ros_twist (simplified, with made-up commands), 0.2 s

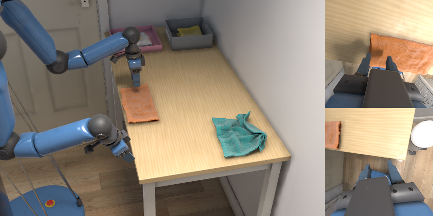R 439 -204 72, 37 34 -87, 31 -92 -23, 50. L 548 258 68, 4 0 -100, 0 -100 0, 46. Base. Camera 334 -1316 1093, 17 79 -60, 98 -21 0

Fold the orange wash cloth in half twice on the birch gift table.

right_twist: {linear: {x: 0.000, y: 0.000, z: 0.000}, angular: {x: 0.00, y: 0.00, z: 0.00}}
right_gripper: {position: 0.050}
left_twist: {linear: {x: 0.000, y: 0.000, z: 0.000}, angular: {x: 0.00, y: 0.00, z: 0.00}}
left_gripper: {position: 0.046}
cmd_vel: {linear: {x: 0.003, y: 0.001}, angular: {z: 0.00}}
